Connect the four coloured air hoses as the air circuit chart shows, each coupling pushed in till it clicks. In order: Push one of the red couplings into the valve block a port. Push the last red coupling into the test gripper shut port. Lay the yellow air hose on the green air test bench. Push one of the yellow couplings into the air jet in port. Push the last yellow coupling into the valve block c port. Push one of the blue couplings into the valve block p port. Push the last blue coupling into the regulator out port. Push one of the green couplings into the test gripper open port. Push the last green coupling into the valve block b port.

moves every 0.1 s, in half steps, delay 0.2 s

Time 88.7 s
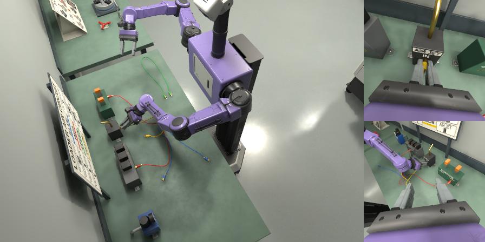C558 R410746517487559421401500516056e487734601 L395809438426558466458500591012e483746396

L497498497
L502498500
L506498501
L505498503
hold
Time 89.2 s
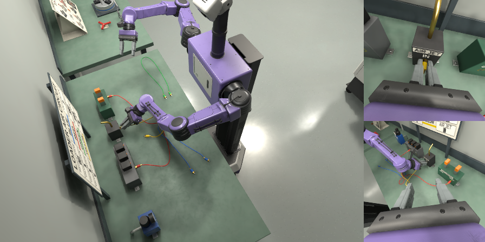C558 R409746517487559421401501516056e487734601 L395809438426557466458500591012e483746395

L505498503
hold
hold
hold
hold
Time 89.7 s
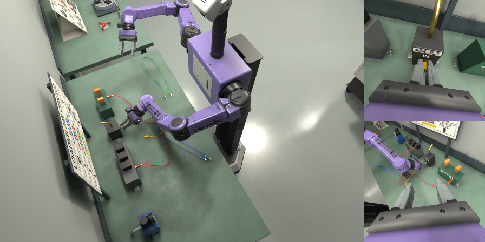C558 R409746517487559421401501516056e487734601 L395809438425557466458500591012e483746395

hold
hold
hold
hold
hold
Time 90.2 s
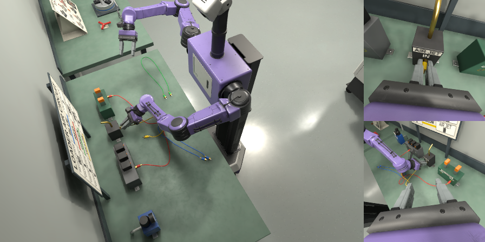C558 R409746517487559421401501516056e487734601 L395809438425556465458500591012e483746395

hold
hold
hold
hold
hold
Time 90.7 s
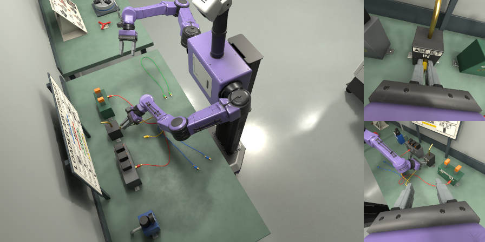C558 R409746517487559421401501516056e487734601 L395809438425556465458500591012e483746395

hold
hold
hold
hold
hold
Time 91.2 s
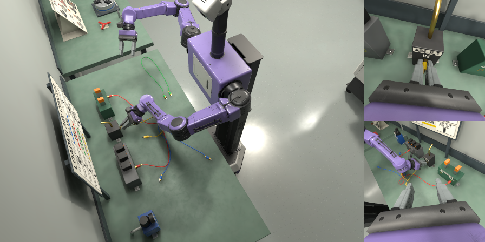C558 R409746517487559421401501516056e487734601 L395809438425556465458500591012e483746395

hold
hold
hold
hold
hold
